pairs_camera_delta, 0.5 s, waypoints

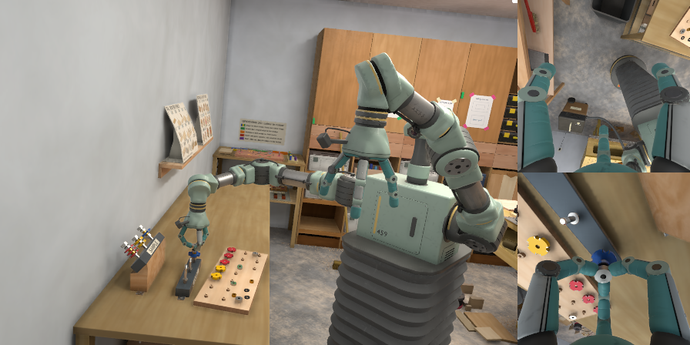R -238 282 1499, -10 97 22, -41 -24 88, 17, tips 0 -17 131, 14 8 131, -14 9 131. L 197 55 800, -10 97 22, -69 -22 69, 142, tips 0 82 147, 71 -41 147, -71 -41 147. Base. Camera 711, 10 -97 -22

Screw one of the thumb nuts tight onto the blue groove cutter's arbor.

R: position x=+1 y=-2 z=-1 rotation rx=-7.3 ry=+71.6 rz=+16.3 grip=-15 thumb thumb_x=+0 thumb_y=+11 thumb_z=-7 index index_x=-18 index_y=-11 index_z=-14 middle middle_x=+16 middle_y=-11 middle_z=-13 | L: position x=+0 y=+0 z=+0 rotation rx=+0.0 ry=+0.0 rz=+0.0 | base forward=+0 left=+0 turn_left=+0.0
